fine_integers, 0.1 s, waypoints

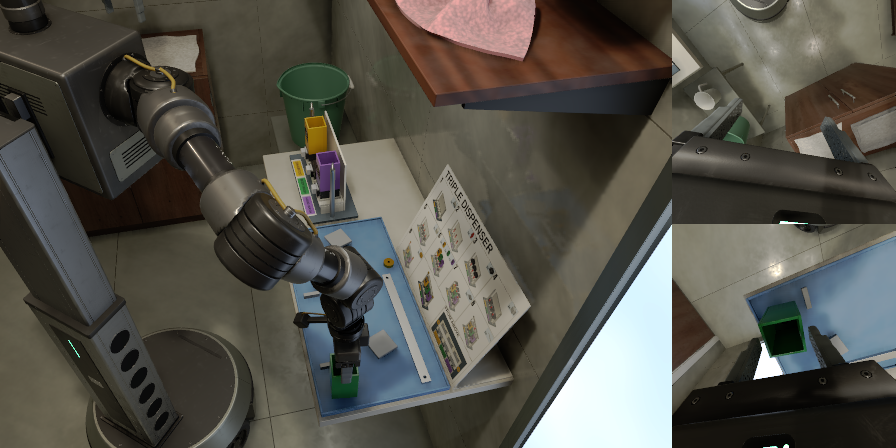R 14 -650 954, -1 0 -100, 84 55 -1, 66. L 540 330 1261, 0 0 -100, 0 100 0, 110. Camera -493 -888 1941, 62 32 -72, 47 -88 1
1373,-65024,95406,-14890,-27609,59,6603,53980,32964,126072,5,-31410,5,11000

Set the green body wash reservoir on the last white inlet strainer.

1368,-65035,93683,-14893,-27613,62,6603,54063,32922,126058,178,-31410,6,11000
